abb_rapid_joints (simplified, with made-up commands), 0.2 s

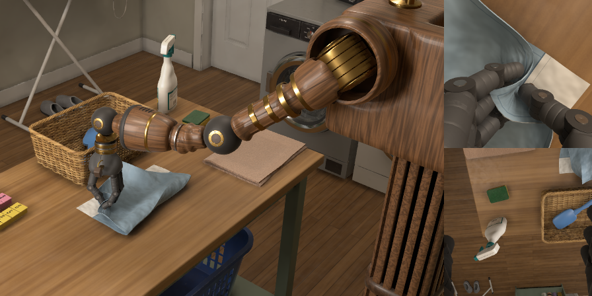R joints 110 -23 2 8 -111 -66, 672 32 544, 0 0 -100, 0 100 0, 126, tips 0 -75 145, 23 74 147, 0 74 147, -23 74 147. L joints 41 20 45 4 -92 -166, 615 494 37, -12 17 -98, 88 47 -3, 1, tips 0 9 144, 23 -4 146, 0 -9 148, -23 -2 145. Torso joints 885. Camera -537 1539 1129, 51 -70 -51, -79 -61 5
T_ROB_R: MoveAbsJ [110.4,-22.5,2.5,8.2,-111.2,-65.8], v10, fine, tool0;
T_ROB_R: g_MoveTo 126.1;
T_ROB_R: Set_thumb [0.0,-75.3,145.1];
T_ROB_R: Set_index [23.0,73.6,146.7];
T_ROB_R: Set_middle [0.0,73.6,146.7];
T_ROB_R: Set_ring [-23.0,73.6,146.7];
T_ROB_L: MoveAbsJ [41.5,20.3,44.7,3.6,-92.5,-166.2], v10, fine, tool0;
T_ROB_L: g_MoveTo 0.9;
T_ROB_L: Set_thumb [0.0,9.5,144.2];
T_ROB_L: Set_index [23.0,-3.9,145.7];
T_ROB_L: Set_middle [0.0,-9.1,148.1];
T_ROB_L: Set_ring [-23.0,-1.7,144.9];
Set_torso [885.2];

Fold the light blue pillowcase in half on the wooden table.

T_ROB_R: MoveAbsJ [110.4,-22.5,2.3,8.2,-111.2,-65.8], v10, fine, tool0;
T_ROB_L: MoveAbsJ [41.4,20.4,44.8,3.7,-92.5,-166.1], v10, fine, tool0;
T_ROB_L: g_MoveTo 0.0;
T_ROB_L: Set_thumb [0.0,4.3,142.4];
T_ROB_L: Set_index [23.0,-2.2,145.8];
T_ROB_L: Set_middle [0.0,-1.2,145.0];
T_ROB_L: Set_ring [-23.0,-2.6,145.1];
